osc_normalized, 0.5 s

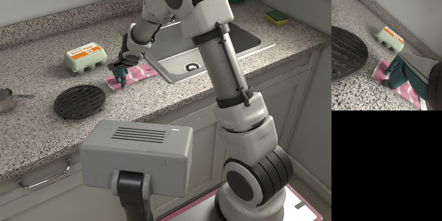R 892 -14 930, 3 0 -100, 100 7 3, 6, tips 14 32 124, 15 62 125, 7 44 74, -10 41 66. Camera -6 271 1625, 65 -34 -68, -49 -87 -4

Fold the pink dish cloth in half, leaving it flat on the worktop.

[0.059, 0.008, 0.007, 0.000, 0.000, 0.001, 0.46, 0.008, -0.086, -0.003, 0.004, 0.058, 0.000, 0.000, 0.000, 0.000, 0.000, 0.000, 0.000]
